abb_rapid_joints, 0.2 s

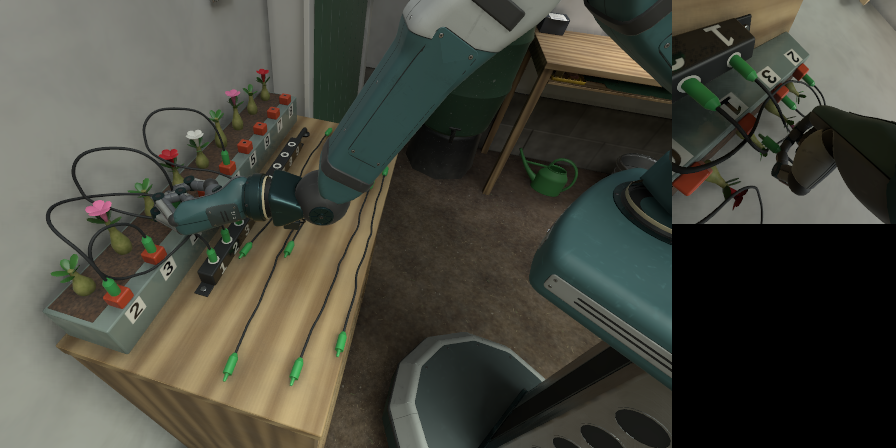R joints -49 50 103 -59 -91, 552 514 994, 98 21 -5, -21 98 -6, 0, tips 17 38 107, 19 51 108, 7 45 63. Torso joints 657. Base. Camera 112 580 1335, 50 -47 -72, -64 -77 6
MoveAbsJ [-49.0,50.4,102.7,-58.8,-90.9], vmax, fine, tool0;
g_MoveTo 0.0;
Set_thumb [17.4,38.1,106.8];
Set_index [19.2,50.8,107.9];
Set_middle [6.8,45.1,62.6];
Set_torso [656.9];
Set_base [0.0,0.0,0.0];

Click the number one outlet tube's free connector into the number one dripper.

MoveAbsJ [-49.1,52.7,102.9,-66.0,-92.5], vmax, fine, tool0;
Set_thumb [18.3,45.2,102.7];
Set_index [20.2,43.7,103.9];
Set_middle [6.8,44.4,63.3];
Set_base [-0.1,0.0,0.0];
